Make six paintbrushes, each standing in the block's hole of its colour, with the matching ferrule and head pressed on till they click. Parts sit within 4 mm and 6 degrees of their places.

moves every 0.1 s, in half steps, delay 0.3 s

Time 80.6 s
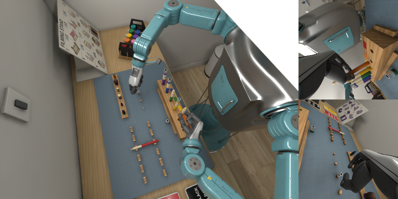C563 R487664346500600500455500411010t518529606i518564607m507544574e533612431 L540646303456531584412501453001t515464625i516441625m507455564e590614207

R500514500t500503500i501495500 L500508500
R500506500i501495500
Rt500501500i501495500
R498500500t500498499i500499499
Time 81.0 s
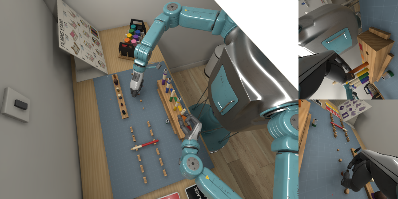C563 R487671346500600500455500411003t518534606i518560608m507544574e533614430 L540649303456531584411501453001t515464625i516441625m507455564e590615207

Rt500500498i500498498m500500499
R498500500t501501498m500500497
R498500500t500503499i500498499
Rt500503500m500500497
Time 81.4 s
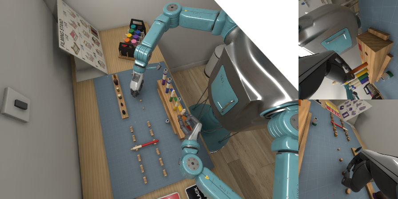C563 R487672346500600500455500411002t517533606i519557608m507544574e533614430 L540649303456531584412501453001t515464625i516441625m507455564e590615207

Ri500497499m500500497
Rm500500497
Rt501503499m500500497
Ri501496499m500500497
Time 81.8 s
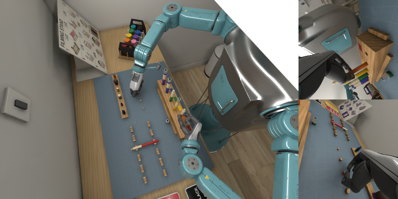C563 R487672346500600500455500411001t518534606i519557607m507544570e533614430 L540649303456531584412500453001t515464625i516441625m507455564e590615207

Rm500500497
hold
hold
R500476500 L500516500
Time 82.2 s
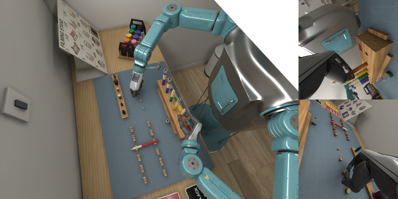C563 R487672346500600500455500411001t518535606i519556608m507544566e533614430 L540649303456531584412500453001t515464625i516441625m507455564e590615207

R505450497 L500530500
R521428485500504500500 L500532500
R537422471500508500500t500504499 L500524500t502495499i501505499
R549420461500508500500e494450489 Lt500498500i500502500
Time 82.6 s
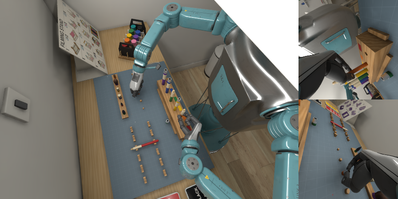C563 R486668346500600500455500411000t518534606i519556608m507544565e532612430 L540651303456531584411500453001t515464625i516441625m507455564e590616208

R557424456500508498500 L500504498t500501500i500499500
R562428453500510498500 Lt500501500
R563432449500510500500 L503500492500498500500t500502499i500498499
R567440446500510500500 L514494474499496496500t500502500i500498500
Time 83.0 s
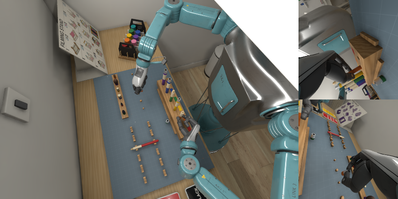C563 R494652340500600500450499413000t518535606i519556608m507544565e531603429 L540655303456531584411501453002t515464625i516440626m507455564e589618208

R569446444500510500500 L522488453496492489500
R574452443500510498500 L502488450490482474500t500505500i499497500m500501503
R576460441500512498500e495452441 L472492457484472461500m500501505
R578468439500512500500 L450498468481468453500m499500504
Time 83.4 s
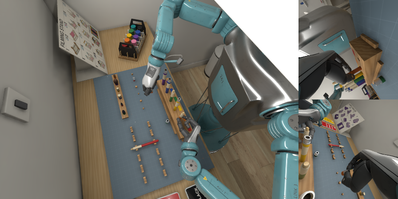C563 R508639329500600500444500417000t518535606i519556608m507544565e530594421 L542655300455533583413502452005t515466625i516438625m507455564e595616206

R581476438500510500500 L441500477479466450500m499499504
R581484436500510500500 L438500480479466450500m500499503
R574494441500510500500 L438500480479466450500m500500502
R555508456 L439502478479464450500m500500502e455476513
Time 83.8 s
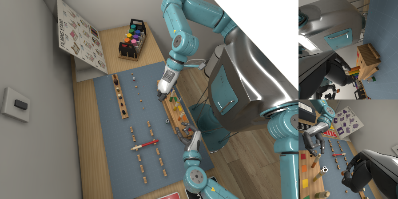C563 R524631317500600500438500422000t518535606i519556608m507544565e529585407 L535654291452555569427518435010t515471625i515435625m506456569e595613206

R535518473 L438502480479464450500m500500502
R514516488498502498500 L436500482479464450500
L438502480481466451500m500500502
R500502500500500500500 L438502480481466451500
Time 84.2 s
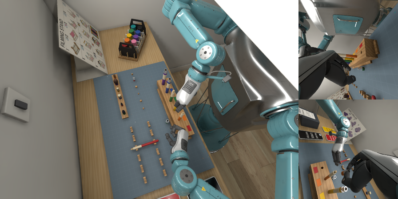C563 R538631306499600500433500425000t518535606i519556608m507544565e529582393 L523655286462579548454529416010t515471624i515435625m506456572e585608209

L438504480479464450500m500501501
L438504480477464450500
L438504480479466450500
L436506480479466452500
